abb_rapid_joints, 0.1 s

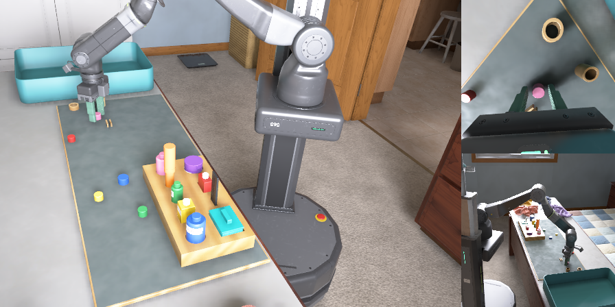R joints 81 71 58 0 52 19, 94 -644 735, 0 1 -100, -99 17 0, 42. Torso joints 457. Base. Camera 1246 -162 1400, -83 -3 -55, -8 99 8
MoveAbsJ [81.2,71.0,57.5,0.3,51.6,18.6], vmax, fine, tool0;
g_MoveTo 41.8;
Set_torso [456.5];
Set_base [0.0,0.0,0.0];

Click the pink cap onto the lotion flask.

MoveAbsJ [81.2,71.1,57.4,0.3,51.7,18.5], vmax, fine, tool0;
g_MoveTo 12.8;
Set_base [-0.1,0.0,0.0];
